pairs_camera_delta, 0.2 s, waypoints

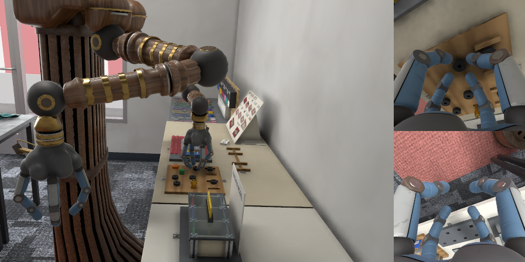R -349 198 821, -5 96 29, 93 -6 37, 60, tips 0 -40 179, 40 0 179, 0 40 179, -40 0 179. L -3 157 1559, -6 96 29, 92 -6 38, 44, tips 0 32 179, 32 0 179, 0 -31 179, -32 0 179. Base. Camera 644, 5 -96 -29

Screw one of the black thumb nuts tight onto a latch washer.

R: position x=+0 y=+0 z=+0 grip=-1 thumb thumb_x=+0 thumb_y=+0 thumb_z=+0 index index_x=+0 index_y=+0 index_z=+1 middle middle_x=+0 middle_y=+0 middle_z=+1 ring ring_x=+0 ring_y=+0 ring_z=+1 | L: position x=+0 y=+7 z=+2 rotation rx=-0.1 ry=+0.0 rz=-0.1 grip=+1 index index_x=+0 index_y=+0 index_z=+0 middle middle_x=+0 middle_y=+0 middle_z=+0 ring ring_x=+0 ring_y=+0 ring_z=+0 | base forward=+0 left=+0 turn_left=+0.0
